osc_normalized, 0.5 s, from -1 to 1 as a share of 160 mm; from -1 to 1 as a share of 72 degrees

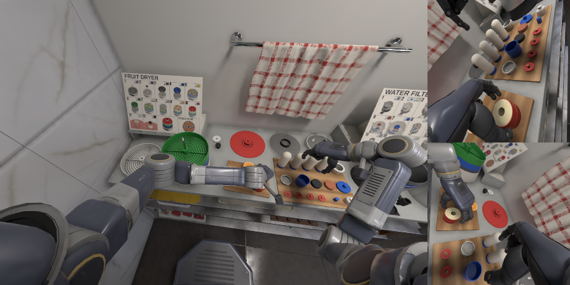R 456 -368 993, 6 -4 -100, 72 70 2, 46, tips 15 5 125, 15 89 125, 6 43 74, -10 40 66, -22 39 60. L 423 -187 854, 6 4 -100, -70 72 -2, 69, tips 15 -5 124, 24 -88 125, 7 -89 125, -10 -40 66, -21 -40 60. Base. Head 5 50. Camera 110 5 1500, 64 6 -77, 9 -100 0

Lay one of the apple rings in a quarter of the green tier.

[0.000, 0.000, 0.000, 0.000, 0.000, 0.000, 0.03, 0.000, 0.000, 0.000, 0.000, 0.000, 0.000, 0.000, 0.000, 0.000, 0.000, 0.000, 0.000, 0.000, 0.000, 0.000, 0.000, 0.000, 0.000, 0.000, 0.000, 0.000, -0.11, 0.000, -0.039, 0.000, 0.000, 0.057, 0.000, 0.000, 0.053, 0.001, 0.000, 0.000, 0.000, 0.000, 0.000, 0.000, 0.000, 0.000, 0.000, 0.000, 0.000]
